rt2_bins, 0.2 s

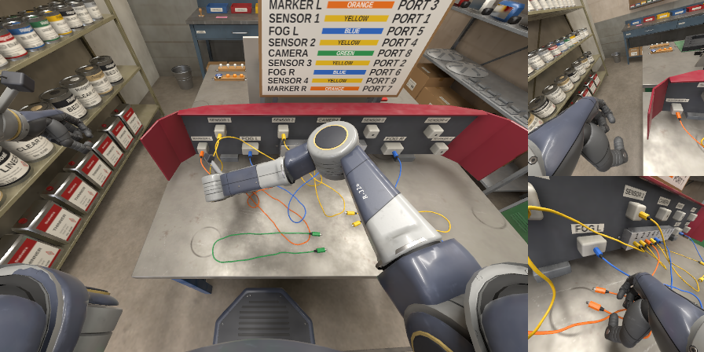R 522 85 845, 31 21 -93, 57 -82 0, 16, tips 17 26 106, 17 69 108, 7 44 74, -10 40 66, -21 39 60. L 473 447 1104, 19 -33 -93, -87 -50 0, 15, tips 18 -26 106, 17 -69 107, 6 -44 74, -10 -41 66, -22 -40 59. Base. Head 0 52. Camera 108 2 1432, 61 0 -79, 0 -100 0

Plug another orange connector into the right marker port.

0 136 132 120 128 128 128 214 128 128 128 128 128 128 128 128 128 128 128 128 128 128 128 128 128 128 128 128 128 215 128 128 128 128 128 128 128 128 128 128 128 128 128 128 128 128 128 128 128 128
